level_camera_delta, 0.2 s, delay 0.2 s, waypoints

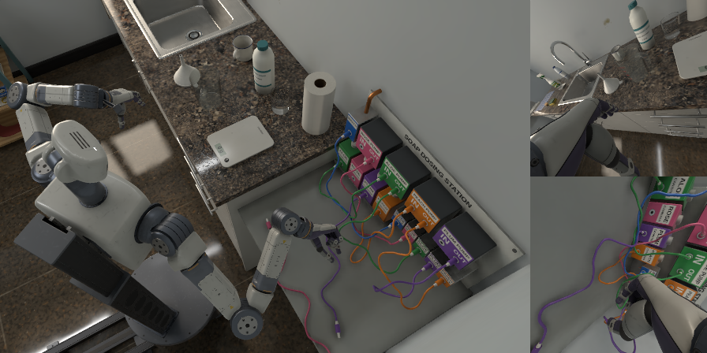R 173 1237 415, 52 51 -68, 60 35 72, 16, tips 15 25 124, 15 69 125, 6 43 74, -10 40 66, -22 39 60. L -526 1104 903, 0 100 0, -47 0 -89, 96, tips 15 12 123, 21 -106 124, 4 -106 125, -13 -107 122, -28 -104 102. Base. Camera 1375, -4 87 50, 100 4 0

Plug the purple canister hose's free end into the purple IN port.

R511513448506525495501t500500500i500501500m500500500r500500500l500500500 L501500500 B500500500
